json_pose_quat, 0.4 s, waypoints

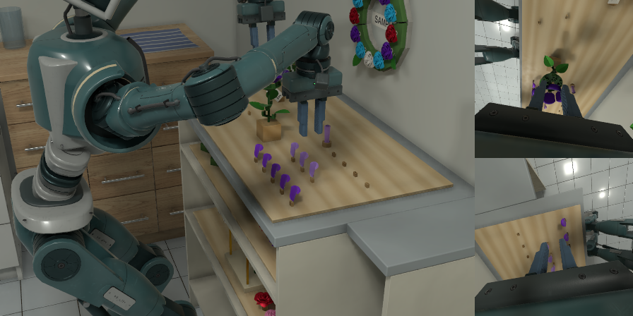R 412 -342 181, 1 0 -100, -100 5 -1, 23. L 470 27 234, -1 -18 -98, 100 -6 0, 29. Base. Camera -158 -1390 713, 32 83 -45, 93 -37 -2
{"right": {"position": [0.412, -0.342, 0.181], "rotation": [0.005, -0.690, 0.724, -0.003], "gripper": 0.023}, "left": {"position": [0.470, 0.027, 0.234], "rotation": [0.061, 0.724, 0.684, -0.064], "gripper": 0.029}, "base": [0.000, 0.000, 0.000]}

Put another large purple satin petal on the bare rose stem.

{"left": {"position": [0.470, 0.027, 0.230], "gripper": 0.026}}
